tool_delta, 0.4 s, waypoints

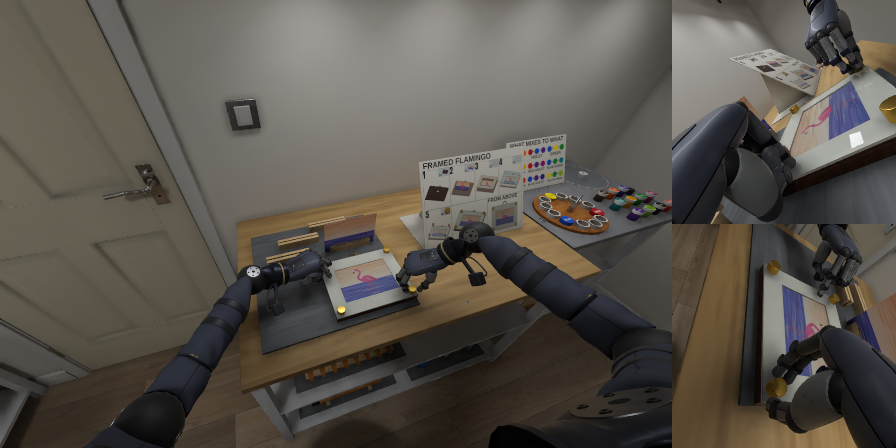R 216 599 409, -1 100 0, -99 -1 11, 21, tips 15 28 124, 23 65 126, 6 64 126, -10 40 66, -22 39 60. L -24 608 458, 53 79 29, -70 61 -37, 0, tips 21 -44 80, 17 -48 125, 6 -43 75, -10 -40 66, -22 -39 60. Base. Camera 646, 0 66 75, 100 0 0

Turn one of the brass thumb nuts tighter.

R498501504500500500494t500503500i500498499m500498499r500500500l500500500 L499512513497500500500i503514494m500500500r500500500l500500501 B500500500
